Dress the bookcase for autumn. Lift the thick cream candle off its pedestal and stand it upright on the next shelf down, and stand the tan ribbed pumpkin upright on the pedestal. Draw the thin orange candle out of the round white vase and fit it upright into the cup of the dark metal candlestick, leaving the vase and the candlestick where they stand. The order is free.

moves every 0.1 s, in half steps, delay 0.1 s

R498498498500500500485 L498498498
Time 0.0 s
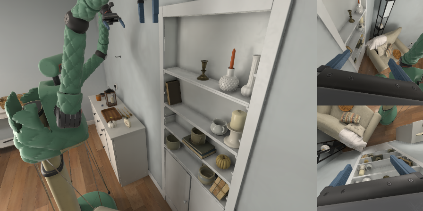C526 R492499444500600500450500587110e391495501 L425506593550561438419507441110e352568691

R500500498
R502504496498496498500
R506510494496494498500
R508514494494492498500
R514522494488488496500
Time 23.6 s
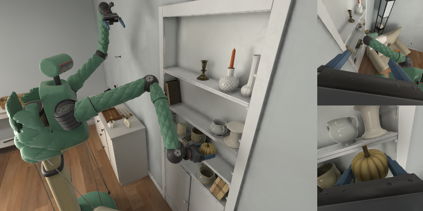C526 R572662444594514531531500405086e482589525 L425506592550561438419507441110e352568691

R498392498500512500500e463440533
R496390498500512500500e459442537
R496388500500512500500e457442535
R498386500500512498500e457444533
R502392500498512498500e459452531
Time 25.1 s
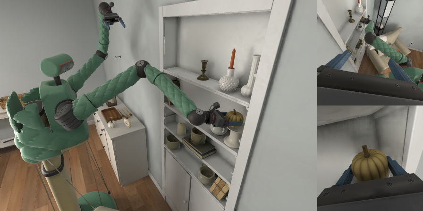C526 R604616447598514512512499401086e469566531 L426506592550561438419507441110e352568691

R522512504
R506514502
R498510500
hold
hold
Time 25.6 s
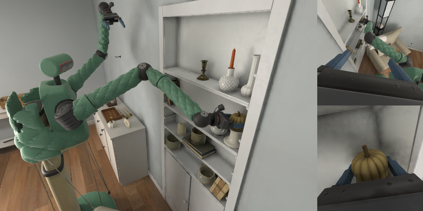C526 R609619448598514512512500401086e473570528 L426506592550561438419507441110e351567691

R496498500500500500514
L496498500
hold
hold
hold
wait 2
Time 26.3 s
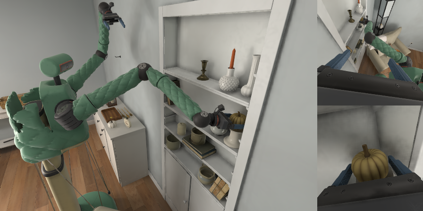C526 R609619448598514512512500401100e473570529 L426506592550561438419507441110e351568691

hold
R494496500
R480496498
R462494497
R436490493
R412486490
R400482488e473478527
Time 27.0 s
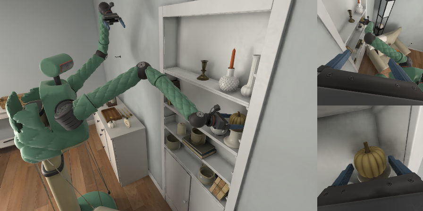C526 R602619447598514512512500401100e470568531 L426506592550561438419507441110e351568691

R396474492500500500460e469470527
R408452498500498500460e464464523
R428426505500496498460e460456519
R454406511500494498500
R474390516502492498500
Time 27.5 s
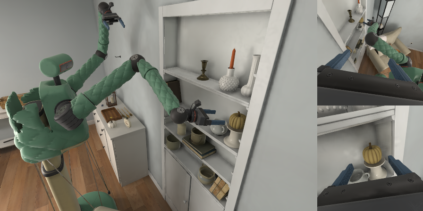C526 R578609446598513513513499401100e460556537 L425506592550561438419507441110e351568691

R486388518502492498500
R488388518500492496460
R488384518500492496500
R488386518502494496500e462460501
R486384518502494496500e462460499
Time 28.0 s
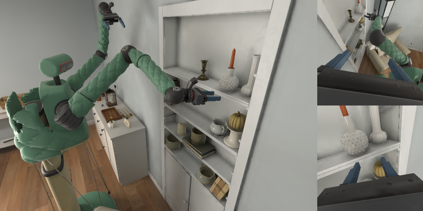C526 R573580451597511520520500402056e448542538 L425506593550561438419507441110e352568691

R486386518500494496500e466466499
R492386520500492498500
R502392522502492498500
R528414523502494498500
R554442525
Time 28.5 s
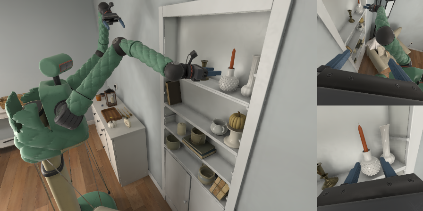C526 R572551457596508526526500403056e436530536 L425506593550561438419507441110e352568691

R556476519500498498500
R544494511
R520500502
R502496496
hold
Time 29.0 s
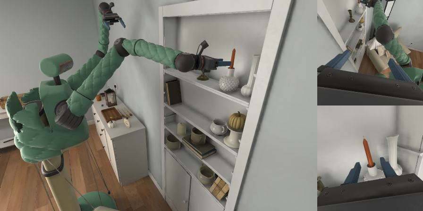C526 R584544462596507528528500404056e440532534 L426506593550561438419507441110e352568691

hold
hold
hold
hold
R502502498
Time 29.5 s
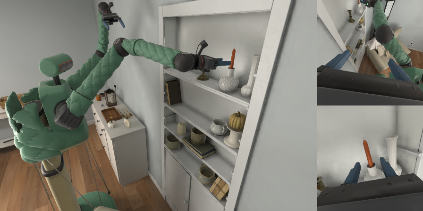C526 R583543462596507528528500404056e440532534 L425506592550561438419507441110e352568691

hold
hold
hold
hold
R510494506
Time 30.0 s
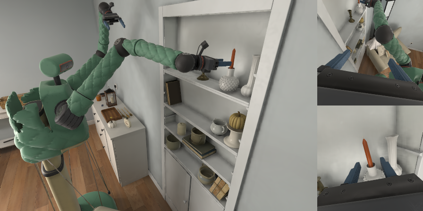C526 R584544462596507528528500404056e440532534 L426506593550561438419507441110e352568691

R528494513e522518496
R540498515
R544500511
R540502509
R530500507
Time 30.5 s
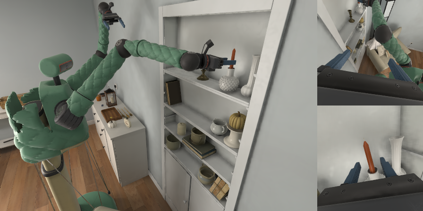C526 R591543465596507528528500404056e443534533 L425506593550561438419507441110e352568691

R512498502
R500496498
hold
R496496500500500500460
R498498500500500500460
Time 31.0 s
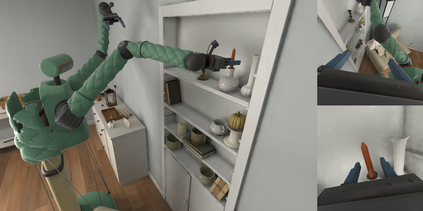C526 R596544466596507528528500404056e446536532 L425506592550561438419507441110e352568691

R498498500500500500460
R498498498500500500469
hold
hold
hold
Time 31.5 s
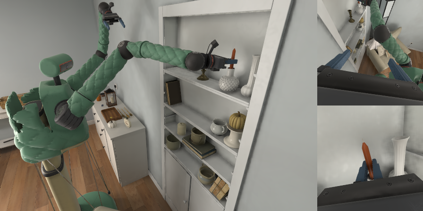C526 R596544466596507528528500404014e446536532 L425506593550561438419507441110e352568691

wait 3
R498496498
R498482498
R498466498
R496444496
R494430496e500490484
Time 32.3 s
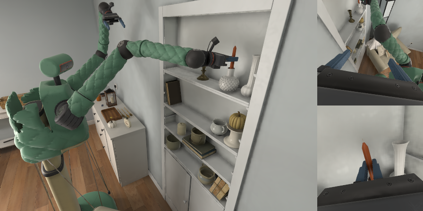C526 R596540467596507528528500404014e445535531 L426506592550561438419507441110e352568691

R494420496e498486482
R494420498e502490482
R496424498e506494482
R498430498e508498482
R500444500e510502486
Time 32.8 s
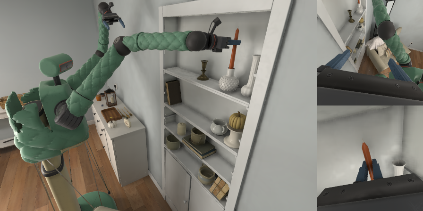C526 R596520466596507528528500404014e442529527 L425506592550561438419507441110e351568691

R498460500
R496480498
hold
R496496498
hold
R496496498
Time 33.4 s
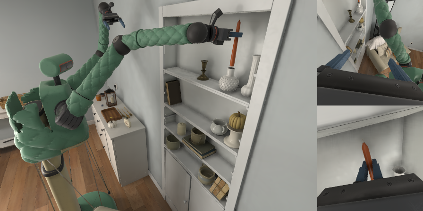C526 R596513466596507528528500404014e441527524 L425506592550561438419507441110e352568691

hold
R494496496
hold
hold
R496496498
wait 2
Re524524508
Re538546521
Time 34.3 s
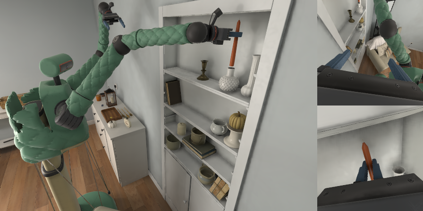C526 R596513466596507528528500404014e441527524 L425506592550561438419507441110e352568691

Re553566531
Re557574531
Re554572525
Re554574521
Re554576517
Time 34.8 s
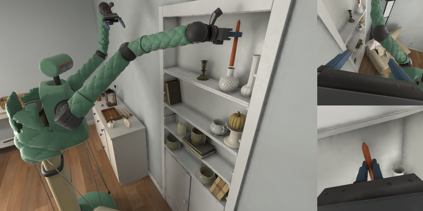C526 R596513466596507528528500404014e450540531 L426506593550561438419507441110e352568691

Re554576511
Re552576507
Re552578503
Re552578497
Re552580493
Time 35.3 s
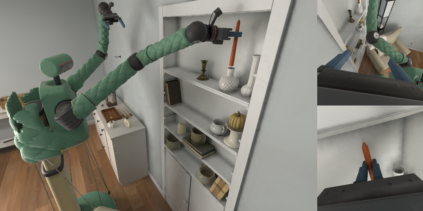C526 R595513466596507527528500404014e462557534 L425506592550561438419507441110e351568691

Re550578489
Re546576485
Re546576479
Re544578477
Re541576473
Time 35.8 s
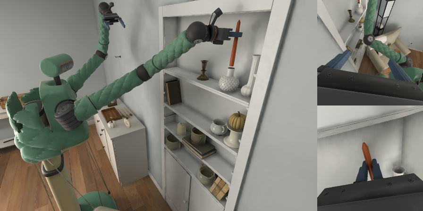C526 R596513466596507527527500404014e473575532 L426506592550561438419507441110e351568691

Re539574469
Re539570461
Re537568457
Re533568457
R492496508e525552470
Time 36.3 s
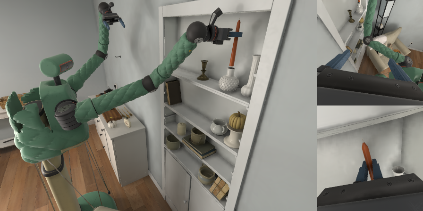C526 R596513466596508527527500404014e483591523 L425506592550561438419507441110e352568691

R486496520500496498500
R479494542500492498500
R469494565500488500500
R462492587500486500500
R458494595500484500500
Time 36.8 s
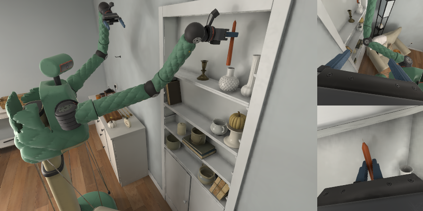C526 R593514472595507531531500405014e484598524 L426506592550561439419507441110e351568692

R456496599500484500500
R456496599500482500500
R456496597500482500500
R458496595500482502500e475518550
R460498587500484502500
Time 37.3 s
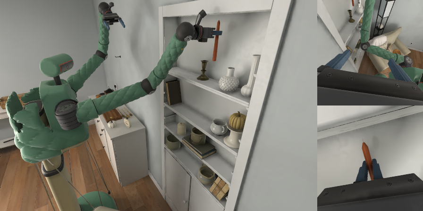C526 R581513500589507546546500411014e477599540 L425506593550561438419507441110e352568691

R465498575500486500500
R475502550500490500500
R486510526500494500500
R494512506
hold
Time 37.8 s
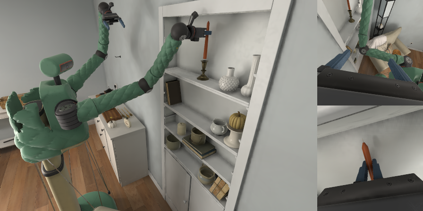C526 R574514518583507555555500417014e471602549 L425506593550561438419507441110e351568691

R498498494
hold
hold
hold
hold
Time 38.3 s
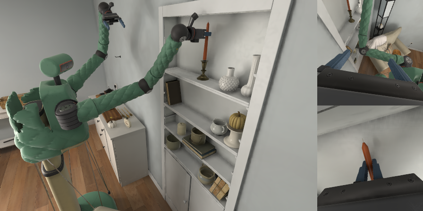C526 R574515518583507555556500417014e471602550 L425506593550561438419507441110e351568691

hold
R500498494
hold
hold
hold
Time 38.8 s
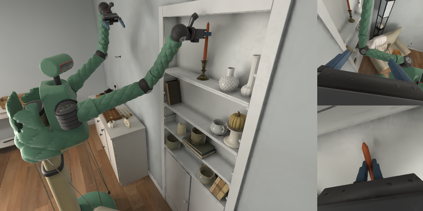C526 R574515518583507555556500417014e471602550 L425506593550561438419507441110e351568691

hold
R496498496
R496502494
R498502494
R500502496
R498502496
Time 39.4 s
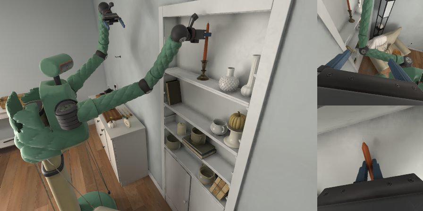C526 R574516518583507555556500417014e471603550 L425506593550561438419507441110e351568691

R498502496
R498502496
R498502496
R498504496
R498506496
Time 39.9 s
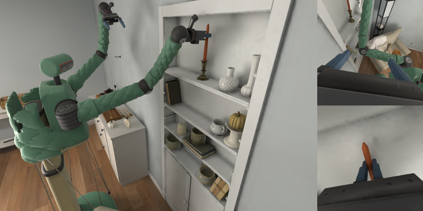C526 R574517518583507555555500417014e471604550 L425506593550561438419507441110e351568691

R498508496
R498510496
R498510496
R498508496
R498508496
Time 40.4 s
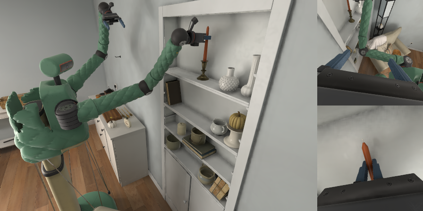C526 R574520518583507555556500417014e471606551 L425506593550561438419507441110e351568691

R496508496
R496504494
R498502494
R498502496
R498502496
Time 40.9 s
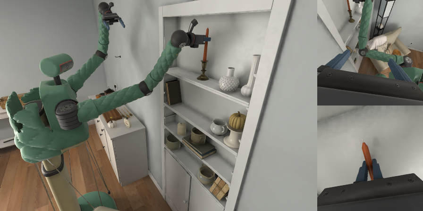C526 R574522518583507555556500417014e471608552 L425506593550561438419507441110e351568691

R498502496
R500504496
R498498496 L498498496
R500498496
hold
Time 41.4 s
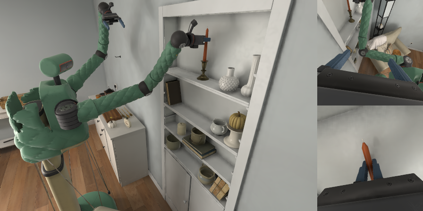C526 R574523518583507555555500417014e471608552 L425506593550561438419507441110e351568691

hold
hold
hold
R498498494500500500536
hold
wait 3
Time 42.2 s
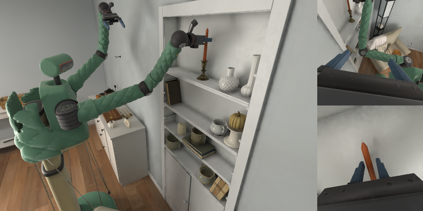C526 R574523518583507555556500417044e471608552 L425506593550561438419507441110e351568691

R498496496
hold
hold
R498498496
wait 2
R488498488
R476498480
R457496469
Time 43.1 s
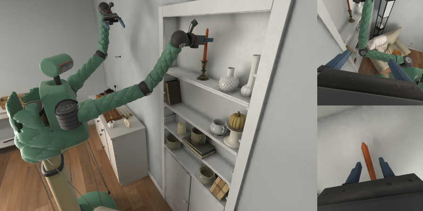C526 R574523518583507555556500417050e471608552 L425506593550561438419507441110e351568691

R441496459
R427496449
R421498445
R419498444
R419496444e506502492
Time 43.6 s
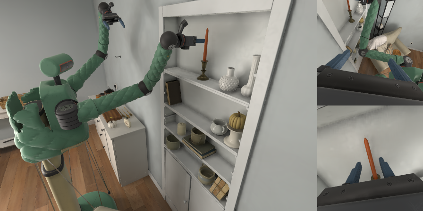C526 R560523509583507555555500417050e470607553 L425506593550561438419507441110e351568691

R425496447
R439498455
R453498465
R472498479
R486498488
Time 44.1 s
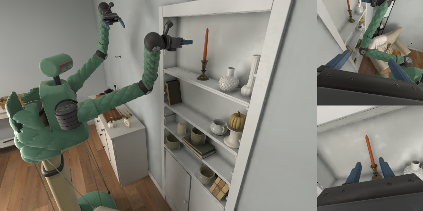C526 R540523495583507555555500417050e471604551 L425506593550561438419507441110e351568691

hold
hold
hold
hold
hold
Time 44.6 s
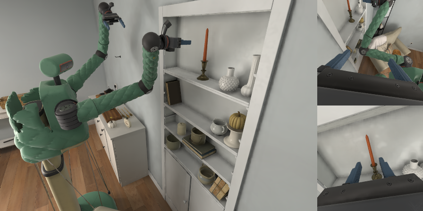C526 R539523494583507555556500417050e471604550 L425506593550561438419507441110e352568691

hold
hold
hold
hold
hold
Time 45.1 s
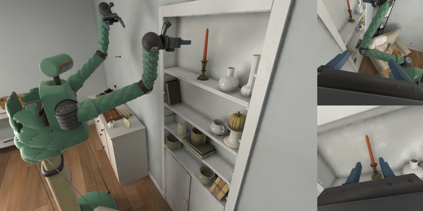C526 R539523494583507555556500417050e471604550 L425506593550561438419507441110e352568691

done
